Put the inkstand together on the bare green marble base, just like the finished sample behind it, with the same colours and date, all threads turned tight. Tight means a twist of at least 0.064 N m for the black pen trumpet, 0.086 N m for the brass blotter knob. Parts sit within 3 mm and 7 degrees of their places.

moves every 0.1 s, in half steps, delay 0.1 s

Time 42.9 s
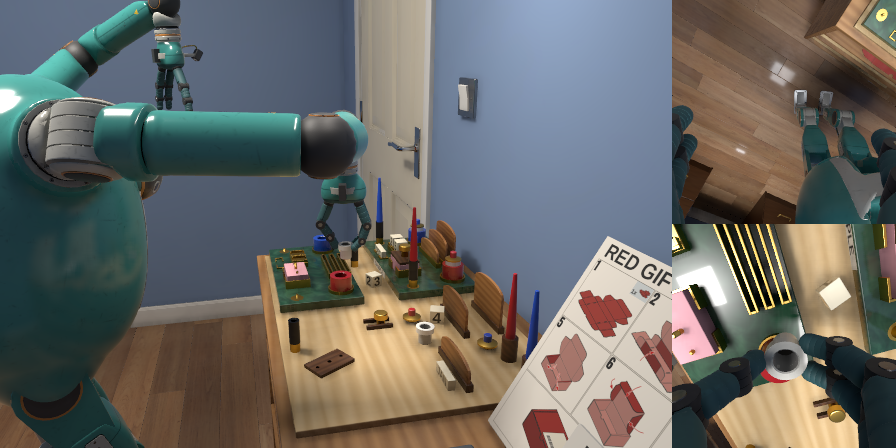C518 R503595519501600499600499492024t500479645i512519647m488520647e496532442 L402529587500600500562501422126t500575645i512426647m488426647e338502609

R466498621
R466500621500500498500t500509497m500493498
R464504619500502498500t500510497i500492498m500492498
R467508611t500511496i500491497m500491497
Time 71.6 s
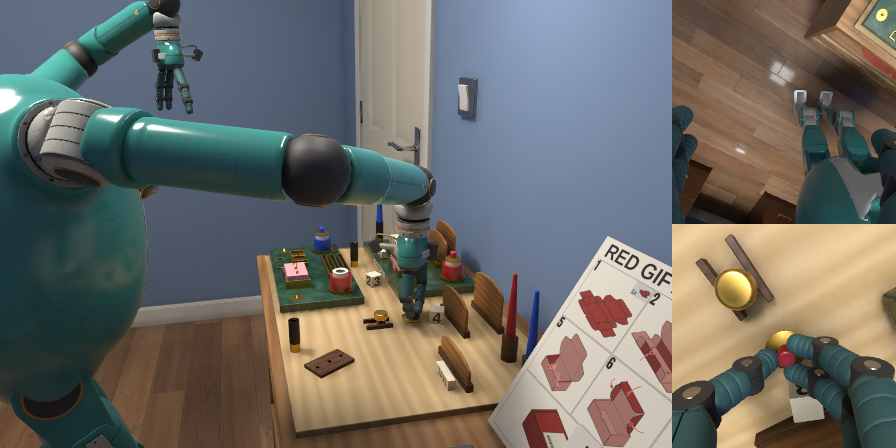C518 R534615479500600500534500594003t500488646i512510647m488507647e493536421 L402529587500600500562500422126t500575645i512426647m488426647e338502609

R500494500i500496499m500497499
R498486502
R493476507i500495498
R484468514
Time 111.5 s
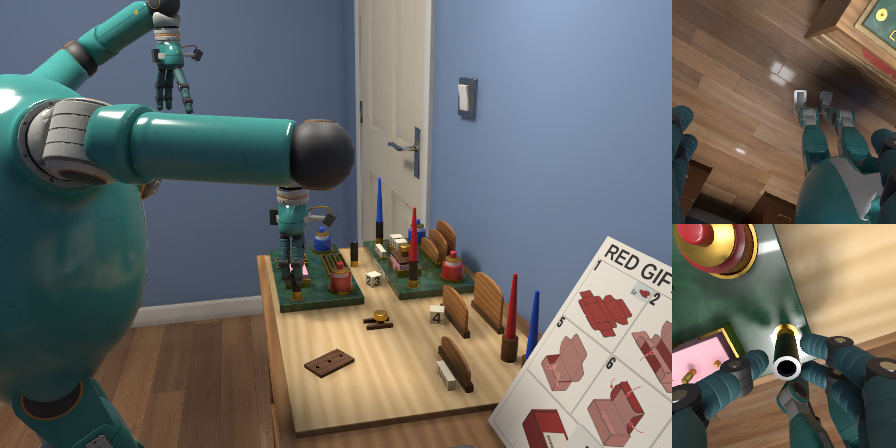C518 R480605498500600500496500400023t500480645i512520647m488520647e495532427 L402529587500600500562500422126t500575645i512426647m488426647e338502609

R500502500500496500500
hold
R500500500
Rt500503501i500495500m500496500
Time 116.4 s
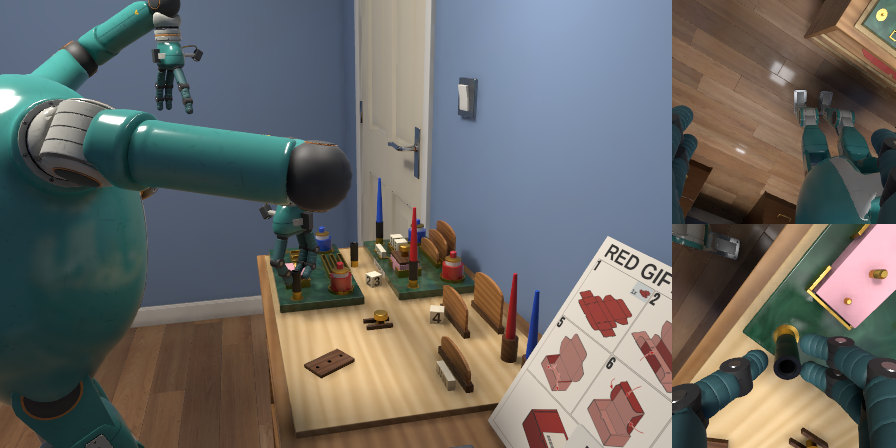C518 R479604497500600500559500581023t500480645i512520646m488519646e494539425 L402529587500600500562500422126t500575645i512426647m488426647e338502609

R500472500
R500470500
R500480500
hold
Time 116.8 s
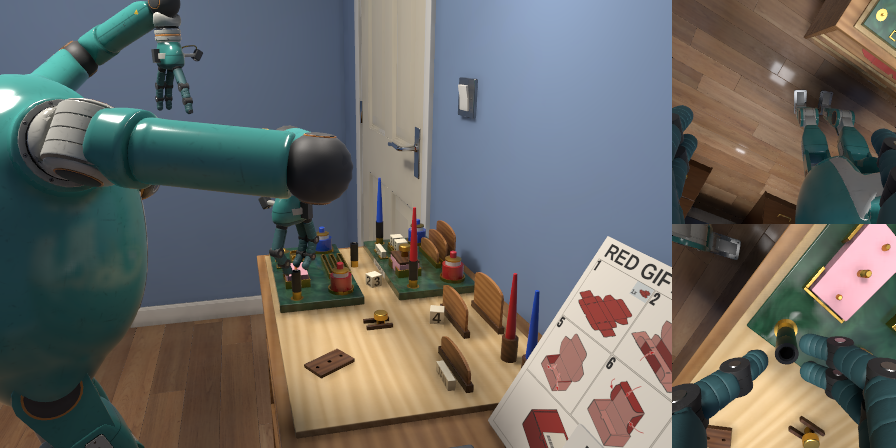C518 R479599498500600500559499581023t500480645i512519646m488519646e494536425 L402529587500600500562500422126t500575645i512426647m488426647e338502609

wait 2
Rt500497501i500503501m500503501
Rt500484505i500516505m500516505
Rt500465505i500535505m500535505
Rt500457501i500543501m500543501
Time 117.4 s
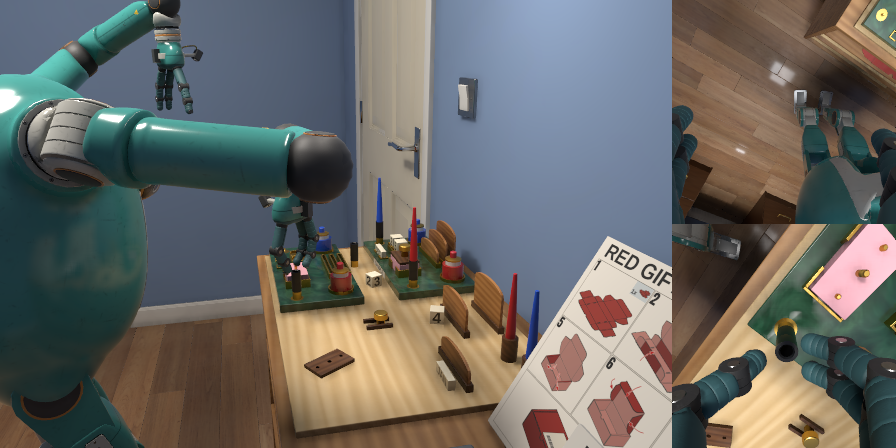C518 R479598497500600500559500581030t500476647i512523648m488523648e494536425 L402529587500600500562500422126t500575645i512426647m488426647e338502609

Rt500462497i500540496m500540496
Ri500526495m500526495
Rt500487496
hold
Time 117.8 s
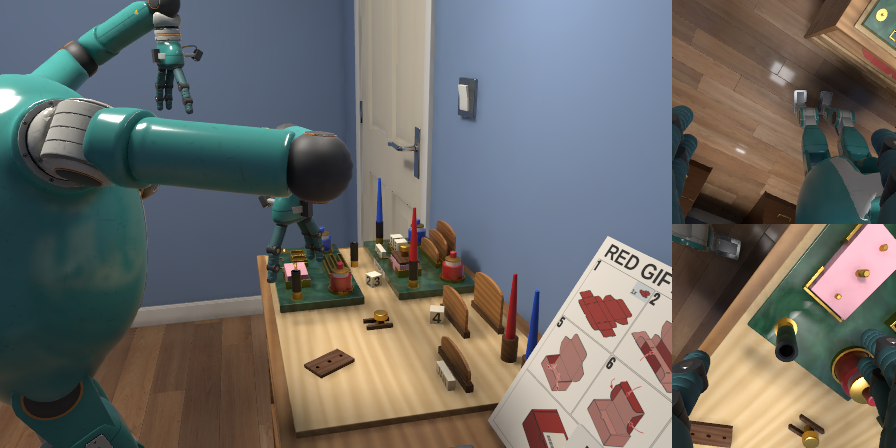C518 R479598497500600500559500581120t500431648i512568648m488569648e494536425 L402529587500600500562500422126t500575645i512426647m488426647e338502609

hold
hold
R500494500t500510500i500492500m500492500
R501488496500496500500t500513500i500489500m500489500
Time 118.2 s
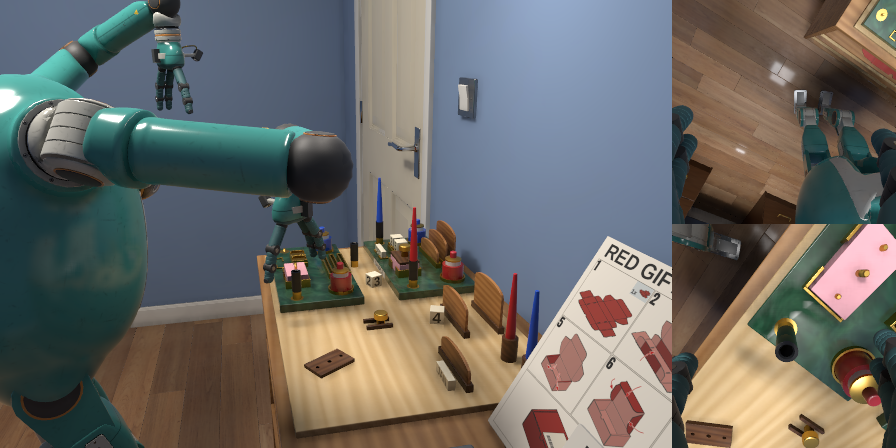C518 R479598497500600500559500581126t500426645i512573647m488573647e494536425 L402529587500600500562500422126t500575645i512426647m488426647e338502609

R506484485500488500500t500512500i500489499m500489499
R509486475500482500500t500508499i500490499m500490499
R513496460500472500500t500506500i500490500m500490500
R516504450500464500500t500506500i500488500m500488500
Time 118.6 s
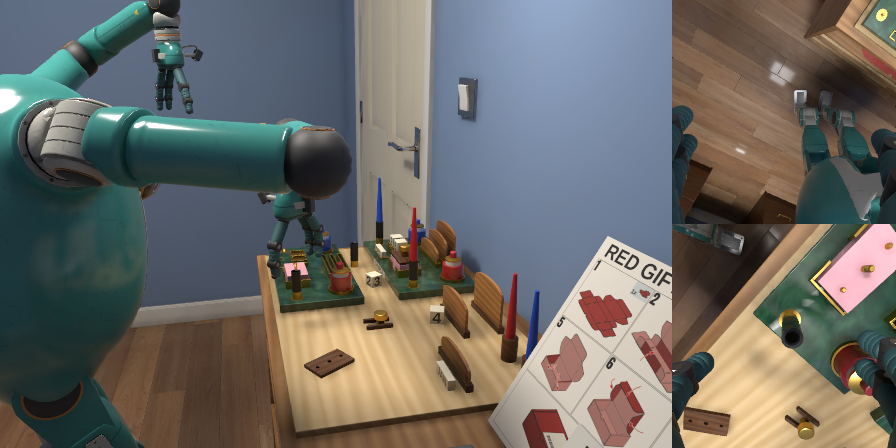C518 R480596494500600500553500585104t500439646i512561647m488561647e494533421 L402529587500600500562500422126t500575645i512426647m488426647e338502609

R518508445500460500500t500506500i500488500m500488500
R517510445500460500500t500506500i500489499m500489499
R518512445500460500500t500507500i500489493m500488493
R518514447500460500500t500507500i500488488m500488488
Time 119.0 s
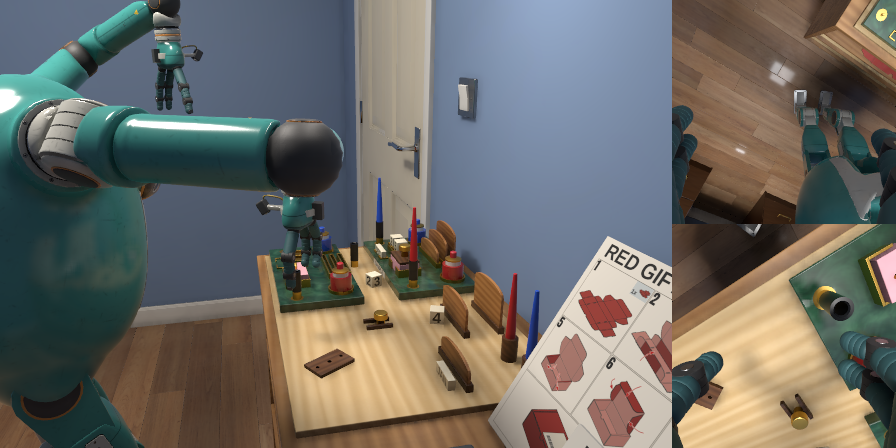C518 R484597483500600500526500597084t500446646i512547647m488547646e490530409 L402529587500600500562500422126t500575645i512426647m488426647e338502609

R518516447500460500500t500508498i500494493m500494493
R518518447500460500500t500509494i500496493m500496493
R518518447500462500500t500509491m500499497
R518520447500462500500t500506493
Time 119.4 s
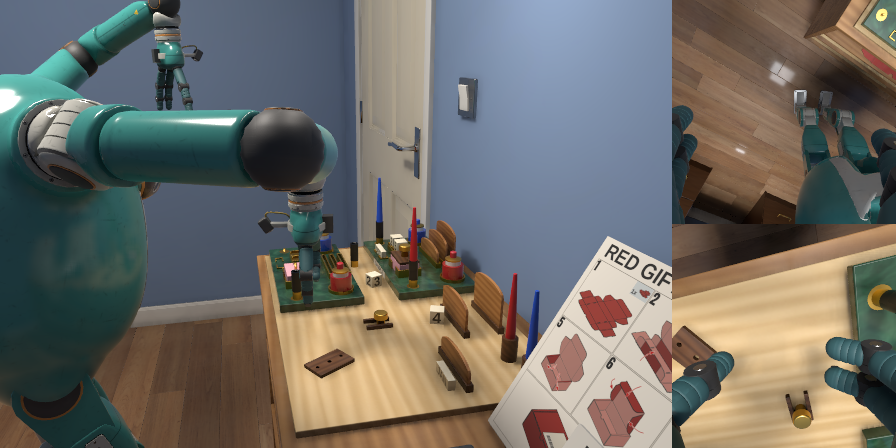C518 R488600471500600500496500600064t500455644i512536637m488536637e485525399 L402529587500600500562500422126t500575645i512426647m488426647e338502609

R518522447500462500500t500505493
R518524449500462500500t500503499i500499500m500499500
R518524449500462500500t500505501i500495499m500495499
R516526452500462500500t500500499i500500501m500500501
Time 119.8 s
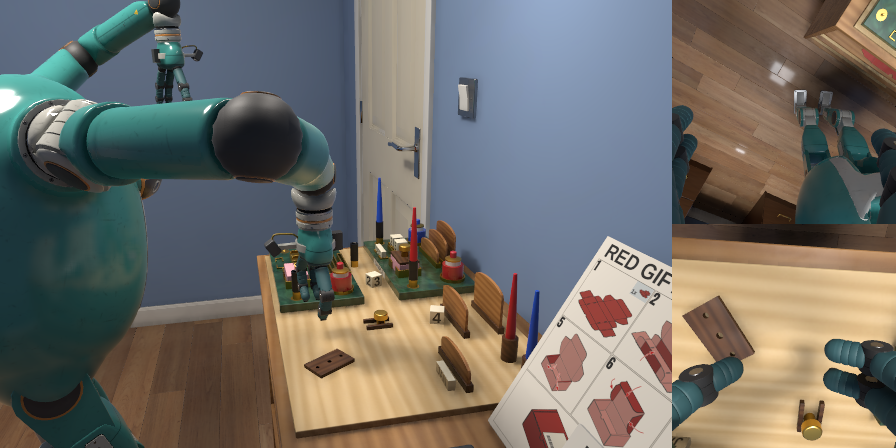C518 R492605460500600500468500595054t500463635i512535634m488535634e480520391 L402529587500600500562500422126t500575645i512426647m488426647e338502609

R516528452500464498500t500500497i500501500m500501500
R515528454500466498500
R513530462500472500500
R510530471500480500500
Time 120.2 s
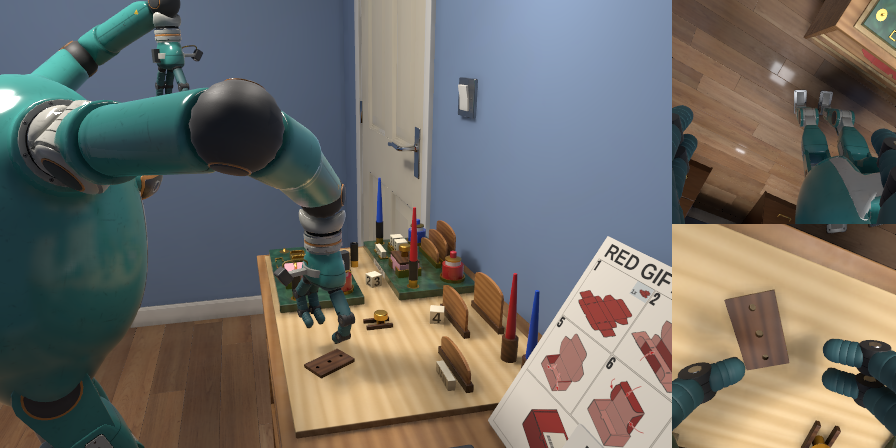C518 R495611449500600500443500582053t500464634i512534635m488534635e476517386 L402529587500600500562500422126t500575645i512426647m488426647e338502609

R504526483500488500500
R501518494
hold
hold
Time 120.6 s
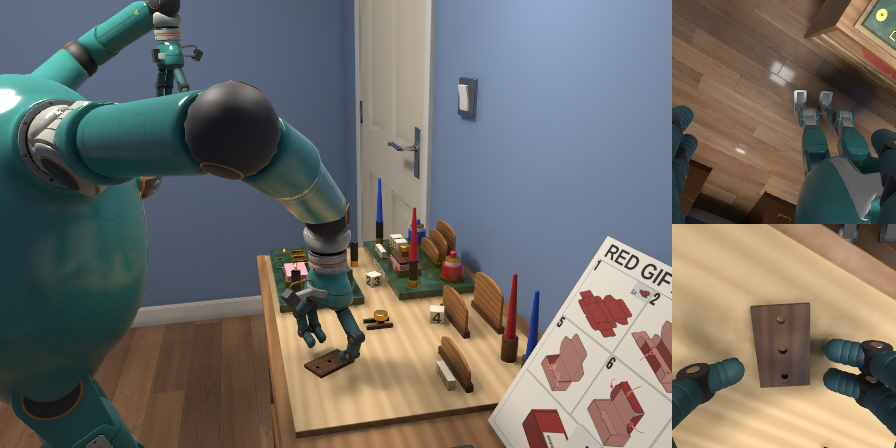C518 R497617445500600500435500576054t500464633i512535634m488535635e475518386 L402529587500600500562500422126t500575645i512426647m488426647e338502609

hold
hold
R498512500
R498524498500498500500
R498524498
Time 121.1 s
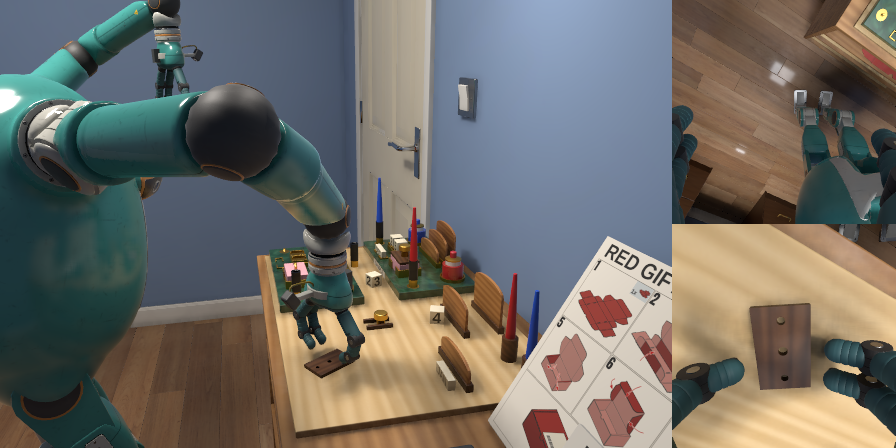C518 R496618445500600500435500576054t500464633i512535634m488535635e475519386 L402529587500600500562500422126t500575645i512426647m488426647e338502609

R500518500
R500512500
R500506500
R500506500
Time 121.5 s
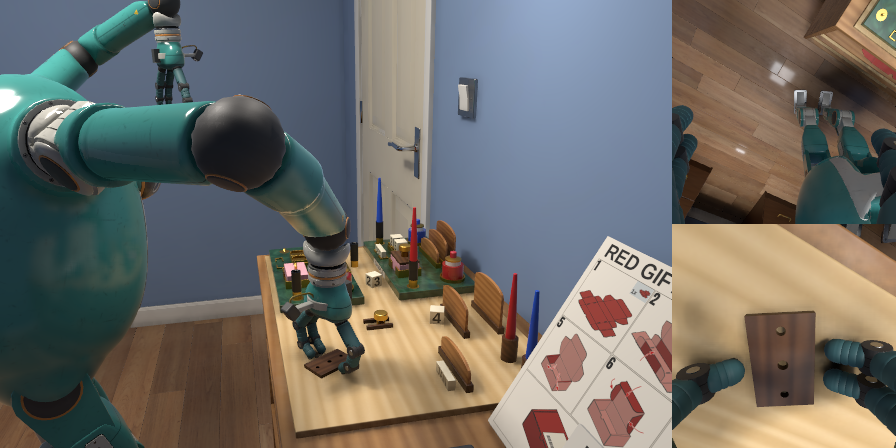C518 R496622444500600500434500575053t500464633i512535634m488535634e476521386 L402529587500600500562500422126t500575645i512426647m488426647e338502609

Rt500500501
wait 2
Rt500505497i500495496m500495496
hold
Ri500495497m500495497
Ri500496499m500496499
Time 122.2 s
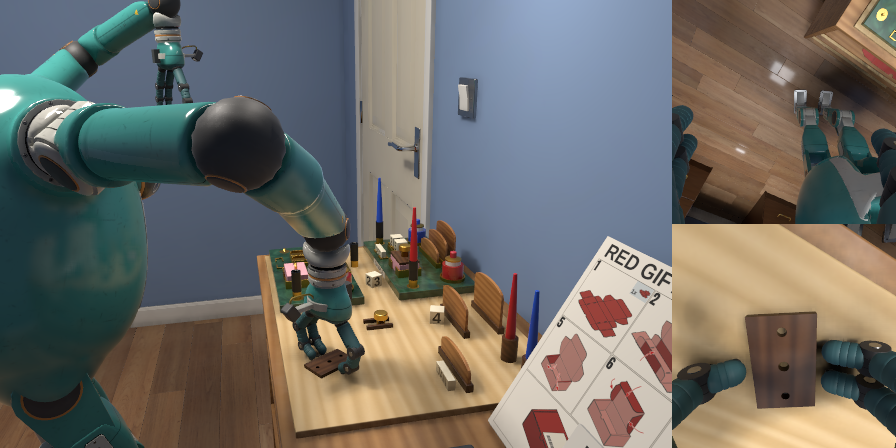C518 R496622444500600500434500575048t500467631i512532631m488532631e476522386 L402529587500600500562500422126t500575645i512426647m488426647e338502609

Ri500495500m500495500
Rt500501500i500495500m500495500
Rt500504500i500495500m500495500
Rt500502500i500495500m500495500
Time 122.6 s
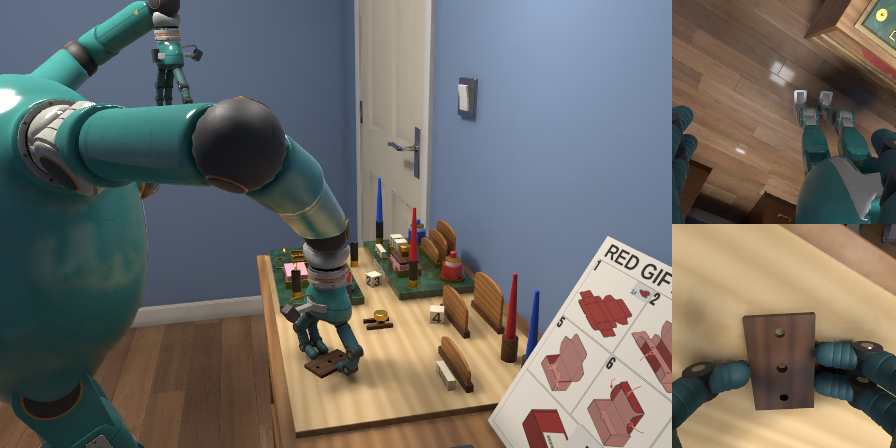C518 R496622444500600500434500575041t500469629i512527631m488527631e476522386 L402529587500600500562500422126t500575645i512426647m488426647e338502609

Rt500503500i500499500m500499500
Rt500504499i500498499m500498499
hold
Rt500505498i500497498m500497498
Ri500497499m500497499
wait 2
R500498500
R500492500
